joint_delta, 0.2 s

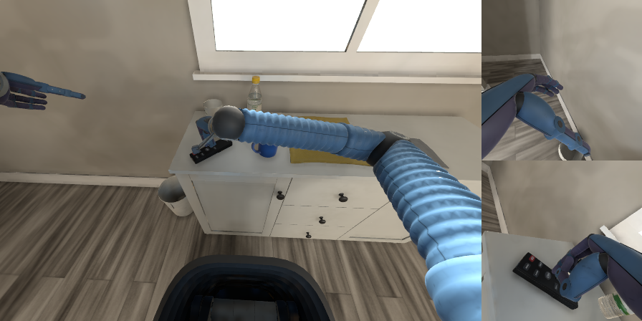R joints 83 23 -78 123 34 -74 61, 607 164 851, 23 18 -96, 75 59 29, 0, tips 22 47 90, 15 43 143, 6 34 81, -8 32 71. L joints 4 81 32 139 49 -102 136, 558 535 1055, 75 -12 -65, -7 -99 10, 116, tips 15 27 139, 23 -111 142, 6 -111 142, -11 -111 137. Torso joints 226. Camera 149 8 1263, 68 4 -74, 5 -100 0

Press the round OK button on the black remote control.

R529502516513536481503500t500500500i500499499m500500500r500500500 L502501502500502499500500 T498
